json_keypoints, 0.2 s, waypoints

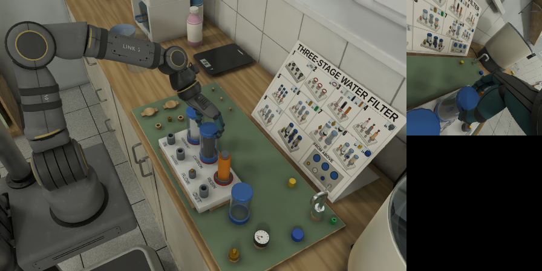R 444 -1 169, 0 0 -100, 43 -90 1, 48, tips 12 8 105, 18 70 105, 4 69 105. Base. Camera 133 -571 822, 32 61 -72, 89 -46 -1
{"arm": {"points": [443.1, -0.3, 288.6, 429.0, 30.2, 168.5, 458.2, -31.6, 168.8], "thumb": [12.4, 8.2, 104.7], "index": [18.0, 69.7, 105.4], "middle": [3.5, 68.7, 105.1]}, "base": [0.0, 0.0, 0.000]}

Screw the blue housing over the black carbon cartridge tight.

{"arm": {"points": [442.5, 0.4, 287.4, 446.1, 26.1, 167.3, 439.4, -26.8, 167.6], "thumb": [13.9, 26.0, 102.7], "index": [17.8, 58.8, 104.5], "middle": [3.6, 65.4, 104.4]}, "base": [0.0, -0.1, 0.000]}
